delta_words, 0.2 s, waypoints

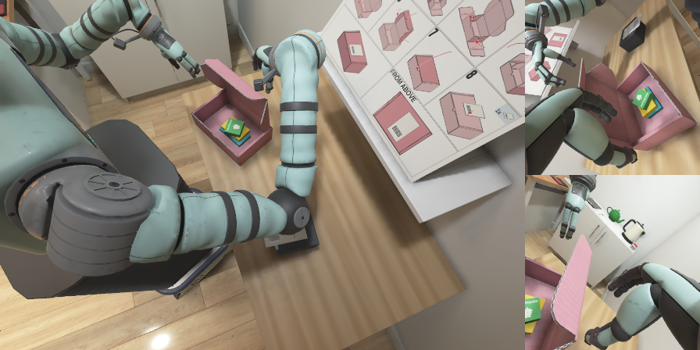R 3 499 479, -11 99 12, -37 -15 91, 59, tips 13 1 104, 18 72 106, 3 72 106. L -220 562 565, 16 98 13, -86 7 51, 51, tips 12 -7 105, 18 -71 106, 4 -71 105. Base. Camera 1506, 1 92 39, 100 -1 0

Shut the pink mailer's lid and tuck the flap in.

R right 14 down 29 near 21 tipnear 4 cw 2 tipleft 1 close 5t500506501i500500500m500500500 L right 16 up 28 away 33 tipnear 5 ccw 5 tipleft 2 open 1t500501500i500500500m500500500 B500500500
